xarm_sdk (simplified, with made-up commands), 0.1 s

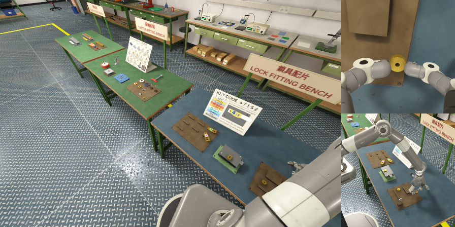R 549 -370 38, 0 0 -100, 99 -15 0, 17, tips 0 -22 158, 30 107 170, 0 19 160, -30 109 170. Base. Camera 6 196 901, 55 33 -77, 51 -86 0
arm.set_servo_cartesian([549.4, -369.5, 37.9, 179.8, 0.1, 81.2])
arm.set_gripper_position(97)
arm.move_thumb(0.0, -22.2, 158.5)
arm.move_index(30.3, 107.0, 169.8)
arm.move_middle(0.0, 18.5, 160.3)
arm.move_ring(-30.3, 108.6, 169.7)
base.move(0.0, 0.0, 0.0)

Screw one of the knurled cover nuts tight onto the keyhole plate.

arm.set_servo_cartesian([549.4, -369.6, 40.8, 179.9, 0.1, 81.1])
arm.set_gripper_position(16)
arm.move_thumb(0.0, -12.4, 153.2)
arm.move_index(30.3, 99.0, 174.8)
arm.move_middle(0.0, 3.6, 152.4)
arm.move_ring(-30.3, 104.6, 172.7)
base.move(-0.1, 0.0, 0.0)
